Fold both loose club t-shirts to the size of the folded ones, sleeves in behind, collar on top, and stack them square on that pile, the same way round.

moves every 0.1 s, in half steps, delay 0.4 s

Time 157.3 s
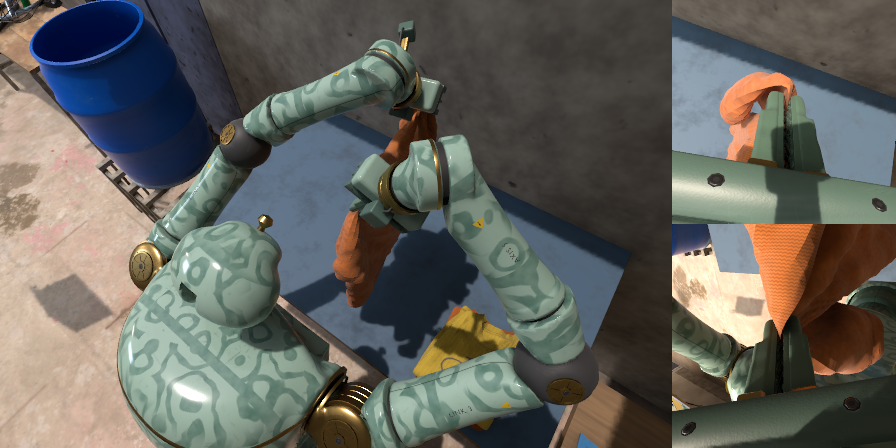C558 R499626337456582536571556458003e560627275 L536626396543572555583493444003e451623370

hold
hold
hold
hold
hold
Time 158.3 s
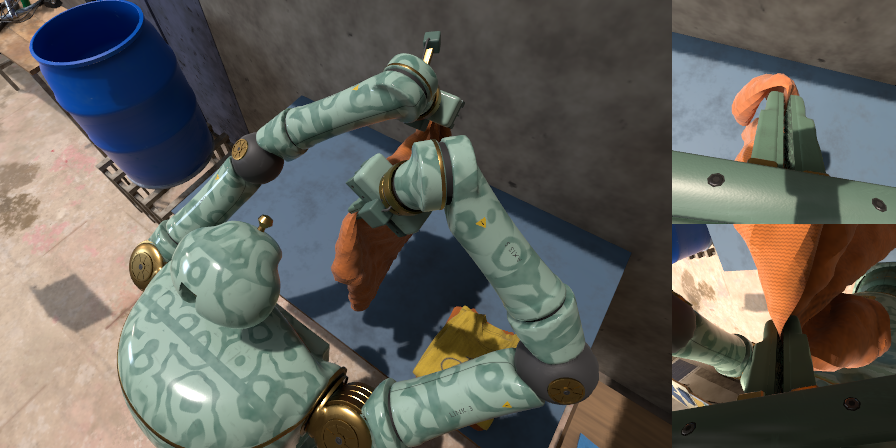C558 R498626336454582535566558451003e560628275 L541626392543570557580500440003e455624365

hold
hold
hold
hold
hold
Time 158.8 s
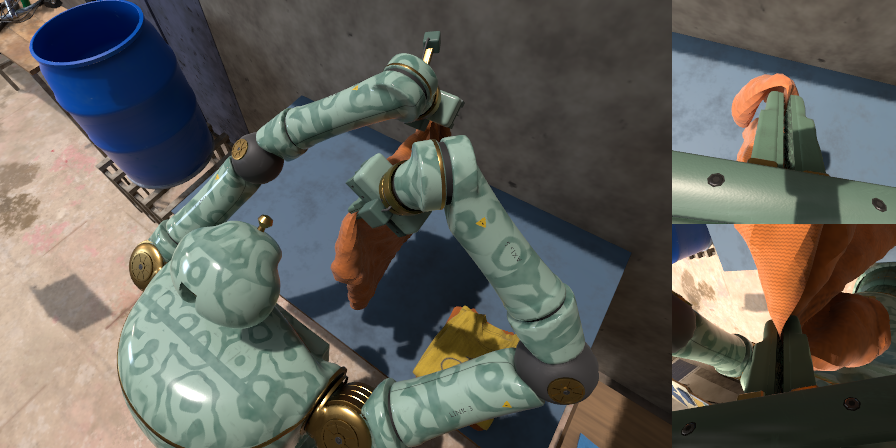C558 R498626336454582535566558451003e560628275 L541626392543570557580500440003e455624365

hold
hold
hold
hold
hold
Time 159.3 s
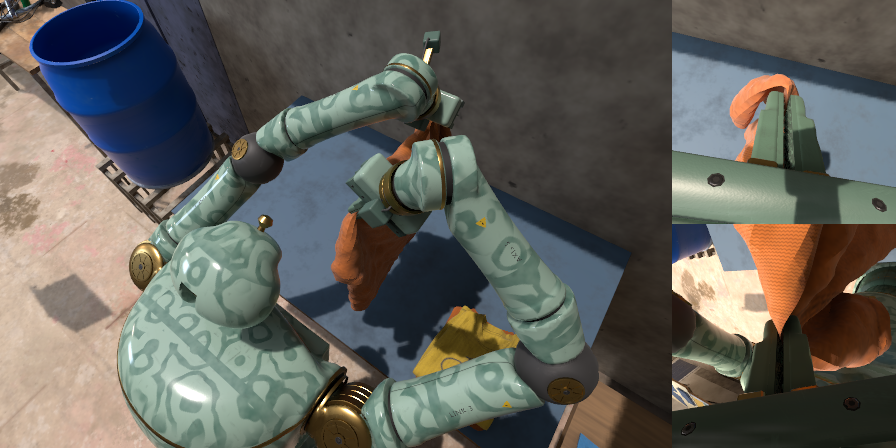C558 R498626336454582535566558451003e560628275 L541626392543570557580500440003e455624365

hold
hold
hold
hold
R496514500498502499500 L497512501501506503500e489500519
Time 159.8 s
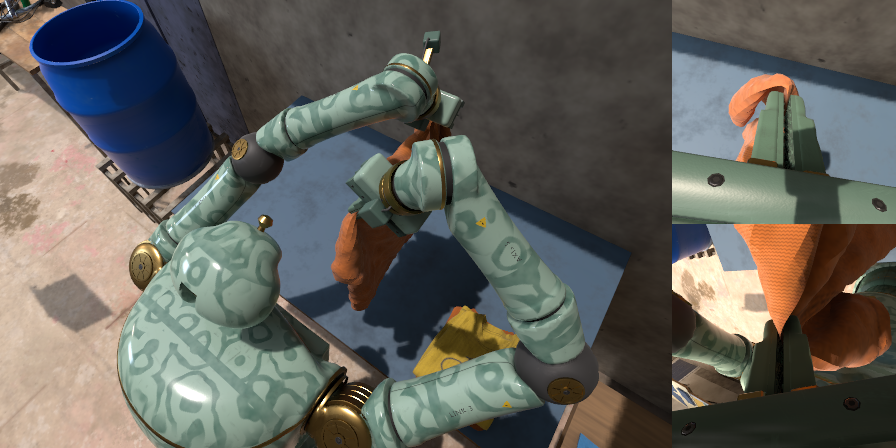C558 R498626336454582535566558451003e560628275 L541626392543570557580500440003e455624365

R495530502497502496500 L494528504504510506500
R491538505495500496500 L489538508505512507500
R488540507495500496500 L488542507505514507500
R484540510 L484540510504512506500
R481540511 L480538513502508505500
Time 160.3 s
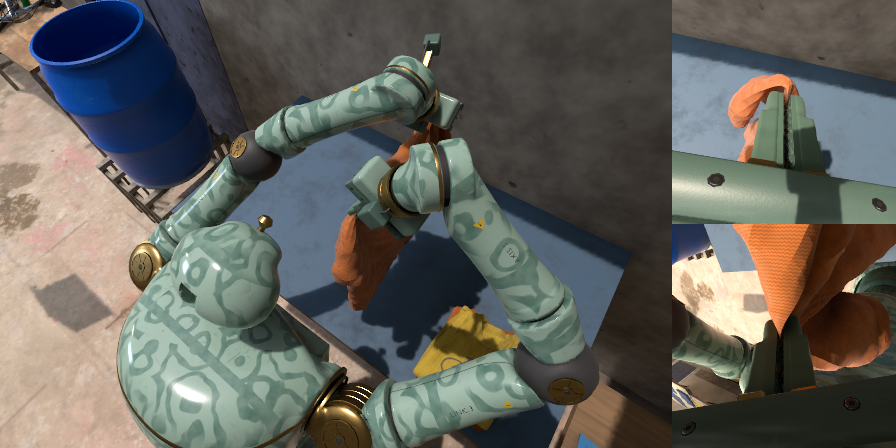C558 R498628336455582534566557450003e560628275 L540628392543571556578502437003e454624366

R477540515499500497500 L476538517502506505500
R472540520 L472538520503506504500
R466540523498502499500 L466540523501506503500
R463538524498502499500 L463538526500508504500
R460540527499500497500 L459540529502508505500
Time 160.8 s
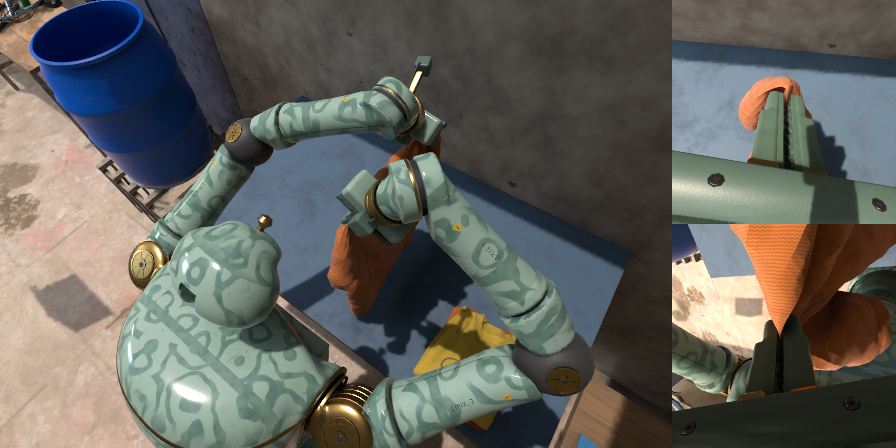C558 R493641340458585532567553449003e561632280 L536641396545571554571509430003e447630382

R458540531499500497500 L458540531502506505500
R456540530499500497500 L457540532500506504500
R458540531498500499500 L458540531500506504500
R459542529498500499500 L458540531500506504500e455524533
R460540527499500497500 L459540529500506504500e453524528
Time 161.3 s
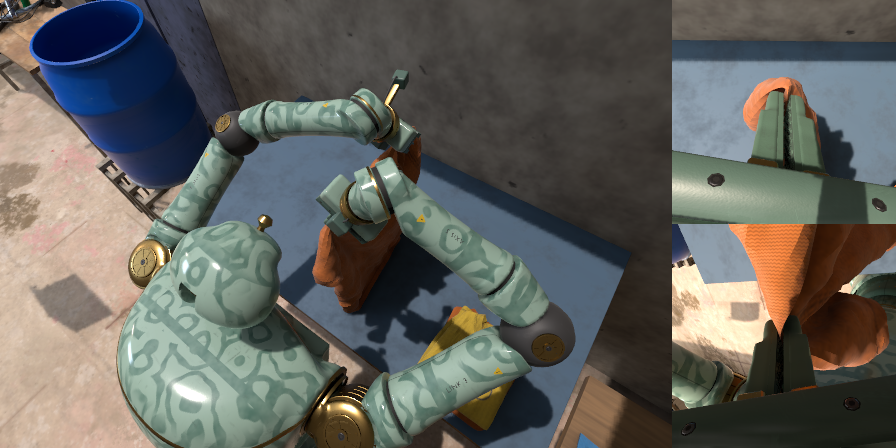C558 R485651346459586531568551448003e559633287 L527651402546571553566513426003e438635392

R463542526499500497500 L460542527500506504500
R463540526499500497500 L463540526498504504500
R463540526499502497500 L464540527498502504500
R463538524497502496500 L463538524498502504500
R466538523 L464538523498502504500
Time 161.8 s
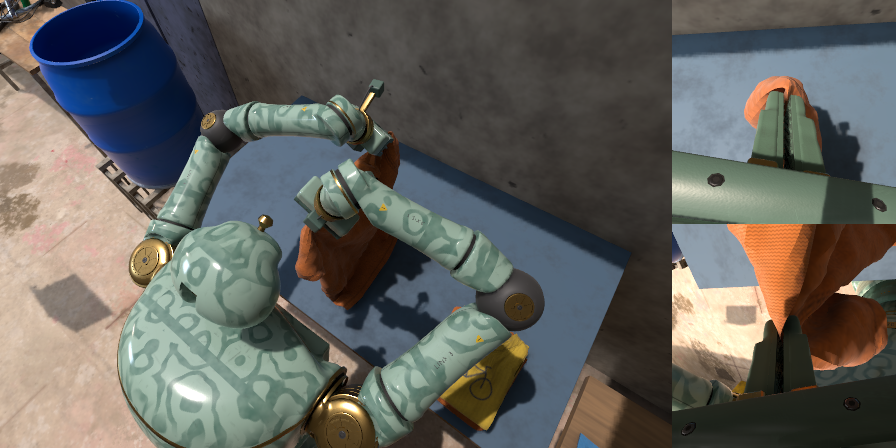C558 R474663355461587529569549447003e554635300 L516662411546573550561515422003e426642402

R466538523499500497500 L465538525496502503500
R467534522 L468536524498502504500
R470534521499500497500 L469534523498504504500
R472530520 L470530521
R473528518498500499500 L473528518499502502500
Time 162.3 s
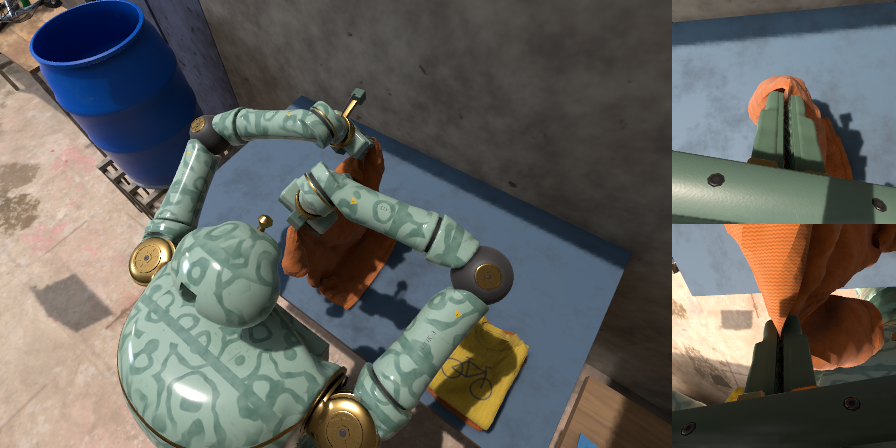C558 R464674362463589528570546446003e547638311 L506674418545575548558516420003e415650408

R474526516498500499500 L476526517
R480522514 L479522516499502502500
R487512509 L487512509
hold
R499500497501500498500
